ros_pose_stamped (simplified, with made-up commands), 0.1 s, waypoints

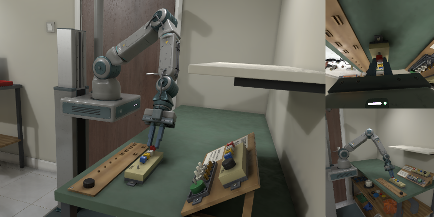R 458 -399 862, -1 -57 -82, 100 -2 0, 17. Base. Camera 710 -1198 1164, -27 94 -20, 96 28 6
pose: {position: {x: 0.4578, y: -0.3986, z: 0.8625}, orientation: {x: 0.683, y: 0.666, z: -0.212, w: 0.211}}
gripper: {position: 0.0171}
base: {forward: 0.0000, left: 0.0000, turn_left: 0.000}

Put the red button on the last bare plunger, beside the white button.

pose: {position: {x: 0.4579, y: -0.3987, z: 0.8584}, orientation: {x: 0.679, y: 0.670, z: -0.212, w: 0.212}}
gripper: {position: 0.0085}
